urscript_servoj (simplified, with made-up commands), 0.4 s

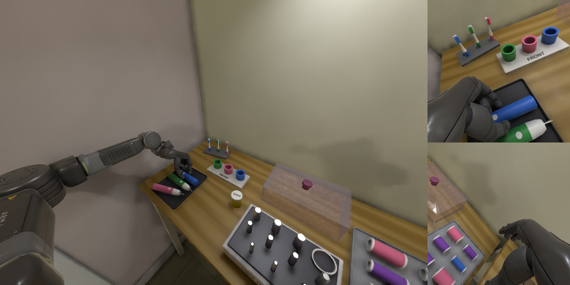R joints 62 82 -8 125 -92 100 -144, 380 -373 258, 0 0 -100, 100 0 0, 96, tips 15 -12 123, 21 106 124, 4 106 125, -13 107 122, -28 104 102. L joints 92 72 -89 87 107 -57 2, 521 374 30, -25 -29 -93, -95 25 18, 15, tips 15 -26 125, 15 -68 126, 6 -44 74, -10 -40 66, -22 -39 59. Torso joints 180. Base. Head 24 25. Camera 163 38 501, 74 38 -55, 41 -91 -7
right: servoj([1.0885, 1.4391, -0.1446, 2.1767, -1.5989, 1.7527, -2.5102])
right: rq_move(0)
right: set_thumb([0.015, -0.012, 0.123])
right: set_index([0.021, 0.106, 0.124])
right: set_middle([0.004, 0.106, 0.125])
right: set_ring([-0.013, 0.107, 0.122])
right: set_little([-0.028, 0.104, 0.102])
left: servoj([1.6116, 1.2602, -1.5503, 1.5220, 1.8655, -0.9942, 0.0318])
left: rq_move(216)
left: set_thumb([0.015, -0.026, 0.125])
left: set_index([0.015, -0.068, 0.126])
left: set_middle([0.006, -0.044, 0.074])
left: set_ring([-0.010, -0.040, 0.066])
left: set_little([-0.022, -0.039, 0.059])
set_torso([0.180])
set_base([0.000, 0.000, 0.0000])
set_head([0.4260, 0.4327])

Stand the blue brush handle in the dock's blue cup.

right: servoj([1.0904, 1.4372, -0.1459, 2.1762, -1.6000, 1.7544, -2.5103])
left: servoj([1.5956, 1.2592, -1.5523, 1.5214, 1.8643, -0.9758, 0.0257])
left: rq_move(255)
left: set_thumb([0.015, -0.030, 0.125])
left: set_index([0.016, -0.061, 0.126])
left: set_middle([0.006, -0.044, 0.075])
left: set_ring([-0.010, -0.041, 0.065])
left: set_little([-0.021, -0.039, 0.060])
set_base([0.000, 0.000, -0.0001])
